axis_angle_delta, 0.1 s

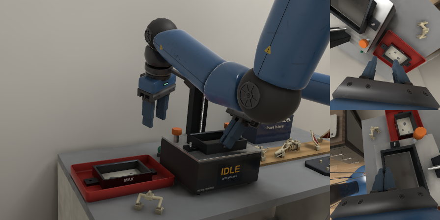R 423 -2 131, 9 57 -82, 99 -16 0, 7. L 536 164 189, 22 -14 -96, -26 95 -20, 44. Base. Camera -119 660 420, 75 -61 -24, -61 -79 7

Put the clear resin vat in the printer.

right position: 0.0 0.0 -0.1; rotation: -0.89 -0.39 -0.24 0.1; gripper: 3.2
left position: 0.0 0.0 0.0
base: 0.0 0.0 0.0
